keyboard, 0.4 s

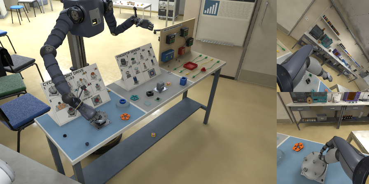R -237 868 1023, 42 81 41, 70 0 -72, 1, tips 15 36 125, 16 59 126, 6 44 69, -10 40 62, -21 40 56. L 53 498 1686, -8 7 -99, -99 6 8, 96, tips 15 12 123, 21 -106 124, 4 -106 125, -13 -107 122, -28 -104 102. Base. Camera 963, 1 56 83, 100 -1 0

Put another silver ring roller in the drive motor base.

R> f10 s1 x1
